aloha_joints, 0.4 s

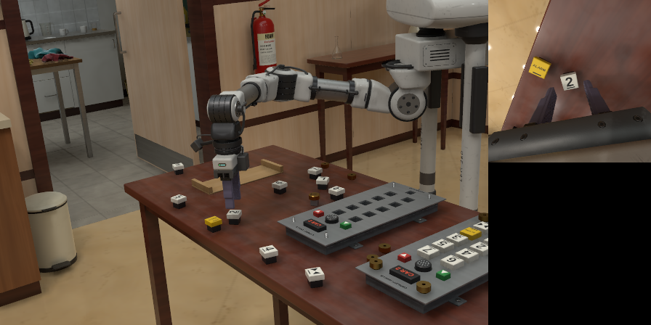R joints 11 102 -91 79 -78 91 -94, 758 290 63, -1 0 -100, -31 -95 1, 48. Torso joints 570. Base. Camera 781 1646 585, -4 -95 -30, -99 7 -8
[0.184, 1.776, -1.595, 1.371, -1.357, 1.596, -1.639, 0.44, 0.570, 0.000, 0.000, 0.000]

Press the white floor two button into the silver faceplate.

[0.185, 1.757, -1.613, 1.380, -1.375, 1.573, -1.626, 0.44, 0.570, 0.000, 0.000, 0.000]
